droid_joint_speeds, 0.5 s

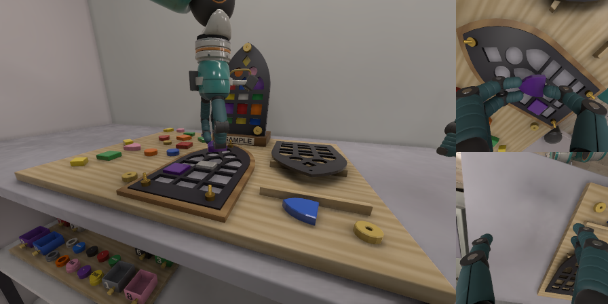R joints 133 100 -106 132 -76 78 145, 375 -299 930, 0 0 -100, 0 100 0, 126, tips 0 -75 146, 12 74 147, -12 74 147. L joints 124 45 -97 90 -74 74 -95, 520 49 885, 0 0 -100, -95 -30 0, 29, tips 0 25 130, 12 -22 131, -12 -20 131. Torso joints 407. Base. Camera 192 5 979, 95 5 -31, 6 -100 0

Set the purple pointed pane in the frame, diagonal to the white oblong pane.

[0.04, 0.00, -0.04, 0.00, 0.00, -0.01, 0.00, 0.00, 0.000, 0.000, 0.000, 0.000, 0.000, 0.000, 0.000, 0.000, 0.000, -0.09, -0.22, 0.08, -0.21, -0.06, 0.03, -1.03, 0.89, 0.000, 0.000, 0.000, 0.000, 0.000, 0.000, 0.000, 0.000, 0.000, -0.001, 0.000, 0.000, 0.000]
